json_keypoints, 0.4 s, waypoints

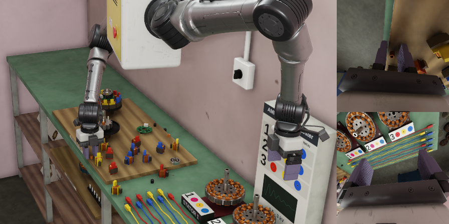R 301 -447 1135, 0 0 -100, 0 -100 0, 94. L -140 255 834, 0 0 -100, 98 21 0, 24. Base. Camera -350 -1648 1893, 24 88 -42, 97 -24 4
{"right": {"points": [301.3, -446.8, 1254.6, 301.2, -389.8, 1134.7, 301.3, -503.8, 1134.6]}, "left": {"points": [-140.4, 254.5, 953.7, -118.7, 259.4, 833.7, -162.2, 250.3, 833.7]}, "base": [0.0, 0.0, 0.000]}

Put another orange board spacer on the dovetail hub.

{"right": {"points": [301.3, -446.8, 1254.6, 301.3, -389.7, 1134.6, 301.3, -503.7, 1134.6]}, "left": {"points": [-140.3, 255.4, 953.7, -130.3, 257.9, 833.7, -150.3, 253.8, 833.7]}}
